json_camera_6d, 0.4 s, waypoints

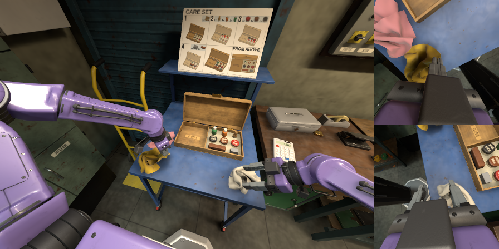R 223 193 461, -67 35 66, 33 -65 68, 60. L -105 131 590, 10 68 72, 56 56 -61, 2. Base. Camera 1411, 0 -72 -69
{"right": {"position": [0.223, 0.193, 0.461], "rotation": [-0.668, -0.671, -0.322, 0.330, -0.655, 0.680], "gripper": 0.060}, "left": {"position": [-0.105, 0.131, 0.590], "rotation": [0.823, -0.466, 0.326, 0.560, 0.564, -0.607], "gripper": 0.002}, "base": [0.000, 0.000, 0.000]}

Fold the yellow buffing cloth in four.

{"right": {"position": [0.222, 0.193, 0.461], "rotation": [-0.669, -0.670, -0.321, 0.330, -0.655, 0.680], "gripper": 0.060}, "left": {"position": [-0.096, 0.096, 0.559], "rotation": [0.911, -0.410, 0.048, 0.323, 0.636, -0.701], "gripper": 0.000}, "base": [0.000, 0.000, 0.000]}
